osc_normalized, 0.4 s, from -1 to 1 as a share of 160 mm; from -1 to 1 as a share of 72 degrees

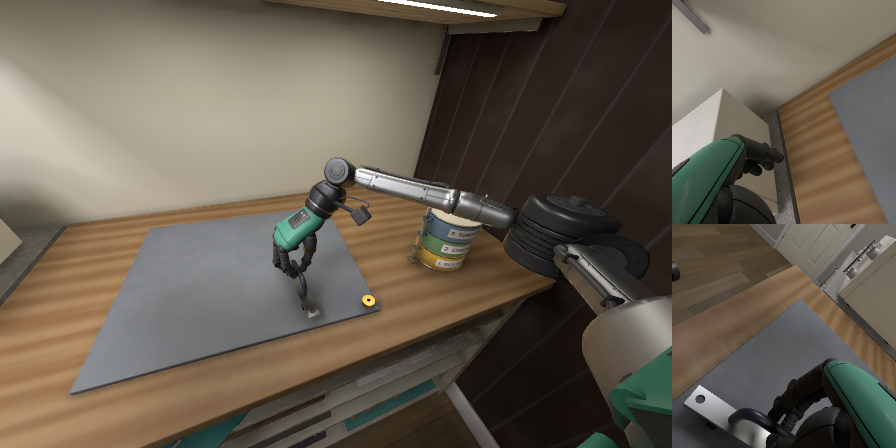R 498 -102 80, 1 0 -100, -12 99 -1, 7, tips 15 35 125, 24 56 126, 6 56 126, -10 40 59, -21 40 53. L 418 331 313, 0 0 -100, -98 -17 0, 96, tips 15 12 123, 21 -106 124, 4 -106 125, -13 -107 122, -28 -104 102. Base. Camera 151 -34 460, 74 -32 -59, -36 -93 5

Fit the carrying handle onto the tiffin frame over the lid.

[0.001, -0.003, 0.184, 0.000, 0.000, 0.000, 1.00, 0.000, 0.000, 0.000, 0.000, 0.000, 0.000, 0.000, 0.000, 0.000, -0.003, 0.005, -0.006, -0.003, 0.007, -0.010, 0.000, 0.000, 0.000, 0.000, 0.000, 0.000, -1.00, 0.000, 0.000, 0.000, 0.000, 0.000, 0.000, 0.000, 0.000, 0.000, 0.000, 0.000, 0.000, 0.000, 0.000, 0.000, 0.000, 0.000, 0.000]
